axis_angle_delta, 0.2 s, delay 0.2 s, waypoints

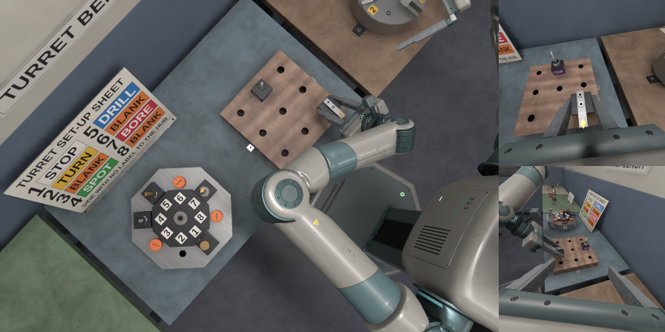R 464 -386 286, 47 67 -57, 82 -57 0, 128. L 476 -169 130, 62 -14 -77, -21 -98 0, 48. Camera 555 159 1221, 3 -6 -100, -86 -51 1

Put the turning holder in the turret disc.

right position: 0.0 0.1 0.0; rotation: 0.07 0.92 0.39 0.3
left position: 2.5 9.8 3.5; rotation: -0.01 -0.04 -1.00 7.3; gripper: 3.8
